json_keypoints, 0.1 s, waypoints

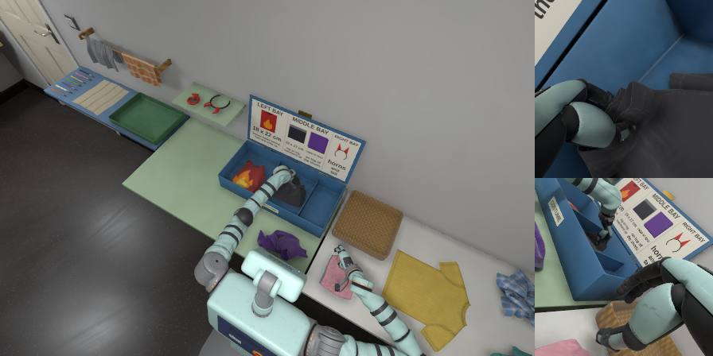R 434 -159 161, 28 24 -93, 71 59 37, 43, tips 12 11 104, 18 68 106, 3 67 106. L 751 230 34, -1 1 -100, -100 0 1, 0, tips 16 -45 101, 17 -59 105, 2 -48 106. Base. Camera -79 -102 1385, 48 28 -83, 51 -86 1
{"right": {"points": [400.0, -188.2, 272.9, 411.1, -178.1, 149.7, 456.4, -140.4, 173.2], "thumb": [12.3, 11.4, 104.5], "index": [17.9, 67.7, 105.6], "middle": [3.5, 67.2, 105.6]}, "left": {"points": [752.4, 229.2, 153.8, 741.5, 230.1, 33.9, 761.5, 230.1, 33.7], "thumb": [16.3, -45.1, 100.7], "index": [17.4, -58.7, 104.9], "middle": [2.5, -48.2, 106.1]}, "base": [0.0, 0.0, 0.000]}

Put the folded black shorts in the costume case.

{"right": {"points": [400.0, -188.6, 272.5, 411.8, -178.0, 149.5, 456.2, -140.4, 173.0], "thumb": [13.0, 11.7, 105.3], "index": [17.9, 67.5, 105.6], "middle": [3.5, 66.9, 105.6]}, "left": {"points": [751.0, 229.7, 153.6, 742.1, 230.1, 33.5, 762.1, 230.1, 33.6], "thumb": [13.4, -36.4, 102.7], "index": [17.7, -50.7, 104.8], "middle": [3.6, -47.2, 104.1]}, "base": [0.1, -0.6, 0.000]}
